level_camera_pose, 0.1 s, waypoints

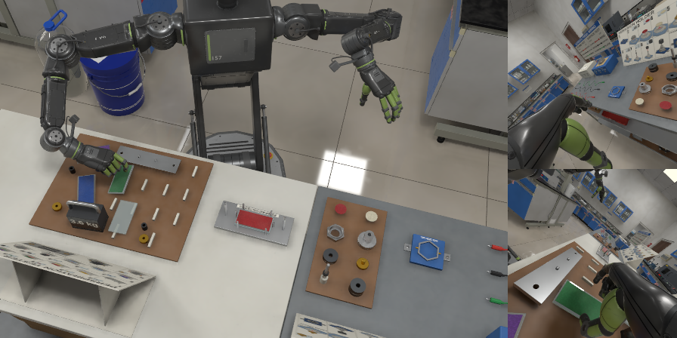R -430 1445 961, 30 95 -4, 94 -30 -15, 41, tips 15 8 118, 15 85 119, 6 44 74, -10 40 66, -21 39 60. L 398 1240 1054, 16 97 -20, -59 26 77, 96, tips 15 12 123, 21 -106 124, 4 -106 125, -13 -107 122, -28 -104 102. Base. Camera 1510, 1 83 56, 100 -2 0
R392861490530595496594470485041t500500500i500500500m500500500r500500500l500500500 L600810514516597480441526577096t500500500i500500500m500500500r500500500l500500500 B500500500

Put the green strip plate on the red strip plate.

R393863490530595496594470485042t500500501l500500498
